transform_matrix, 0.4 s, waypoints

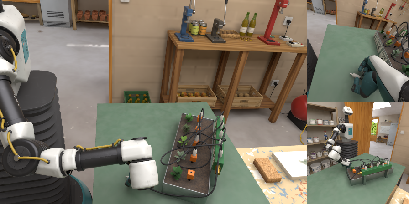R 420 -411 15, -29 25 -93, 65 76 0, 11, tips 18 29 107, 17 66 108, 6 44 74, -10 40 66, -22 39 60. Base. Camera 282 -960 701, 27 80 -54, 96 -26 9
matrix: -0.702 0.652 -0.286 0.420 0.603 0.758 0.248 -0.411 0.378 0.002 -0.926 0.015; gripper: 0.011; thumb: 0.018 0.029 0.107; index: 0.017 0.066 0.108; middle: 0.006 0.044 0.074; ring: -0.010 0.040 0.066; little: -0.022 0.039 0.060
base: 0.000 0.000 0.000

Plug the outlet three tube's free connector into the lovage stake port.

matrix: -0.707 0.645 -0.289 0.420 0.597 0.764 0.246 -0.410 0.380 0.002 -0.925 -0.002; index: 0.017 0.066 0.107; ring: -0.010 0.040 0.065; little: -0.021 0.039 0.059
